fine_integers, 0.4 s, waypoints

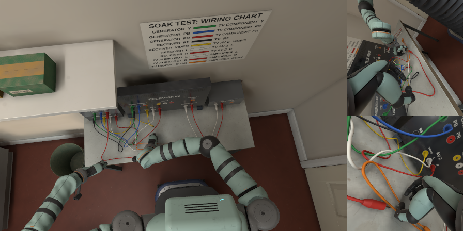R 433 132 9, -3 -21 -98, 99 -13 0, 10, tips 14 23 90, 14 56 92, 5 37 62. L 340 400 122, 38 12 -92, -30 95 0, 8, tips 15 -25 91, 15 -54 92, 5 -37 62. Base. Camera 226 63 1218, 28 -3 -96, -11 -99 0
43278,13243,877,22453,19767,-2385,1043,1429,2307,9019,1436,5552,9184,547,3669,6222,33965,40026,12218,-4137,27013,845,826,1487,-2452,9067,1470,-5407,9184,539,-3669,6221,0,0,0

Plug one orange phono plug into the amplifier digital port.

43250,13218,-336,22463,19784,-2329,1057,1423,2545,9019,1427,5292,9151,546,3671,6233,33963,40007,12227,-4136,27013,840,758,1464,-2451,8986,1470,-5389,9184,537,-3655,6242,-4,21,0
